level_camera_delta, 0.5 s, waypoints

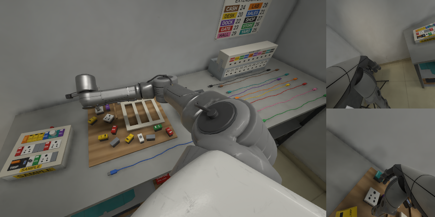R -383 561 579, 0 100 0, -40 0 92, 74, tips 11 6 134, 26 96 136, 6 96 135, -11 44 71. L -620 332 -312, 0 100 0, 79 0 -61, 104, tips 9 10 133, 25 -112 135, 6 -113 135, -11 -113 131. Base. Head -52 46. Camera 642, 0 72 69, 100 0 0

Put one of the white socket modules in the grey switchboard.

R501528500500500500487t501507500i500492500m500492500r499500499 L500500500 B500500500 E501500
